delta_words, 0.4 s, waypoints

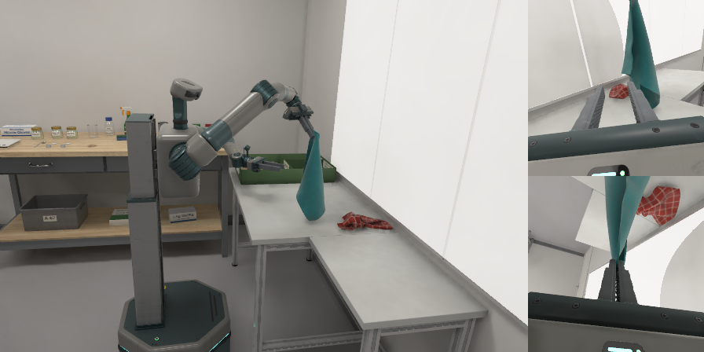R 244 341 1683, 43 64 -64, 83 0 56, 3. L 107 551 1835, 90 0 -44, -44 0 -90, 45. Base. Camera 1536, 1 31 95, 100 -4 0

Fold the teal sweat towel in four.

R right 0 tipaway 0 close 2 L right 30 near 30 tipaway 0 B500500500
